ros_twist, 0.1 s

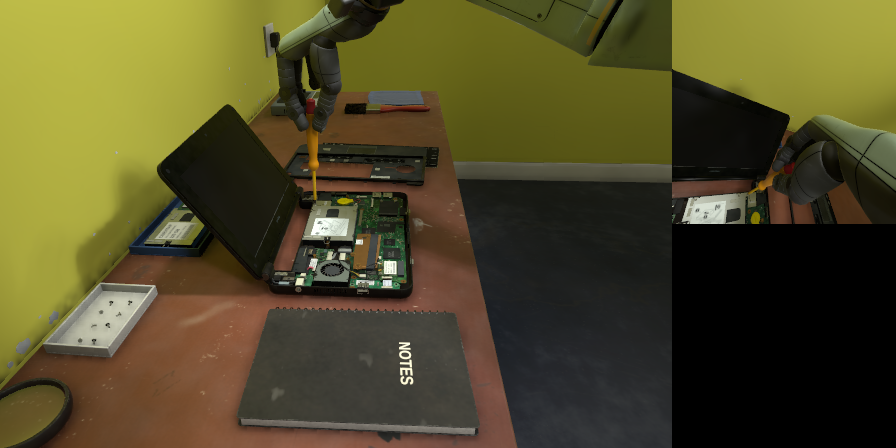R 369 505 160, 8 4 -100, 51 86 7, 3, tips 20 45 148, 31 65 149, 7 68 149, -14 52 67. Camera -289 379 359, 86 13 -49, 13 -99 -4

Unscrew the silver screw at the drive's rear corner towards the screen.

twist: {linear: {x: 0.005, y: -0.003, z: 0.000}, angular: {x: 0.00, y: 0.03, z: 1.10}}
gripper: {position: 0.000}
thumb: {thumb_x: 0.000, thumb_y: 0.000, thumb_z: 0.000}
index: {index_x: 0.000, index_y: 0.000, index_z: 0.000}
middle: {middle_x: 0.000, middle_y: 0.000, middle_z: 0.000}
ring: {ring_x: 0.000, ring_y: 0.000, ring_z: 0.000}
